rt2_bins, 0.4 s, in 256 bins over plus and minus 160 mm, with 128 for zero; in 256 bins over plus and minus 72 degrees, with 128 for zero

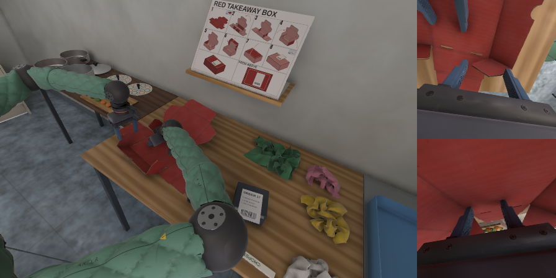R 781 49 818, 0 67 -75, -100 1 0, 54. L 686 112 884, -1 -1 -100, -100 1 1, 71. Base. Camera 394 -571 1475, 60 45 -66, 66 -75 8

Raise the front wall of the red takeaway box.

0 128 127 128 128 128 128 130 92 96 102 128 128 128 118 128 128 128
